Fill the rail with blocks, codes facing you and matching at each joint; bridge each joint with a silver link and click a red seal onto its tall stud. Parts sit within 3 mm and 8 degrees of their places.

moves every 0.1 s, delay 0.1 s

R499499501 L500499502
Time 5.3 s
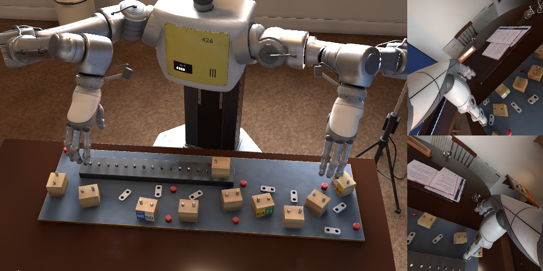C546 R432717453500600500471500404104t509490633i525612635m507613635r489613631e371695525 L579713441500600500529500596104t509510633i525388635m507387635r489387631e644702521

B497499506
B488495520
B478491538
B470487552
B468486557
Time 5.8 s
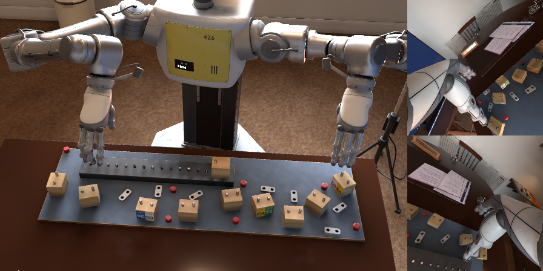C546 R442717454500600500479500402104t509490633i525612635m507613635r489613631e375695523 L590713454500600500521500598104t509510633i525388635m507387635r489387631e647702534

L499499501 B470487553
B477490541
B487494523
R499501499
hold
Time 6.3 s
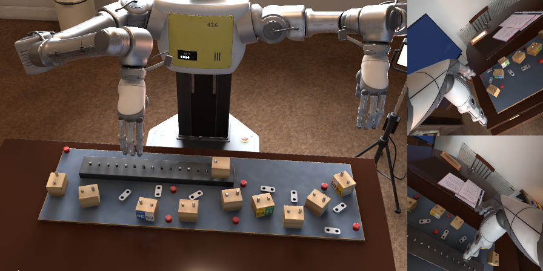C546 R461717461500600500493500400104t509490633i525612635m507613635r489613631e386695517 L607712482500600500507500600104t509510633i525388635m507387635r489387631e652701573

hold
hold
hold
hold
hold
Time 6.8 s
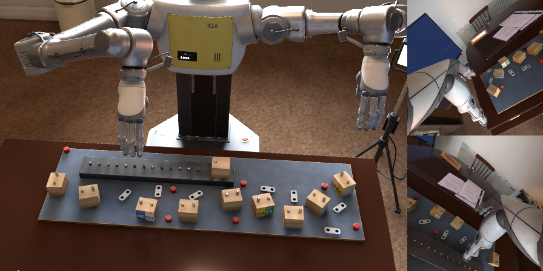C546 R461717460500600500493500400104t509490633i525612635m507613635r489613631e386695516 L607713481500600500507500600104t509510633i525388635m507387635r489387631e653702573

hold
hold
Rr499489501
Rr499455493
Ri501500500r500436468
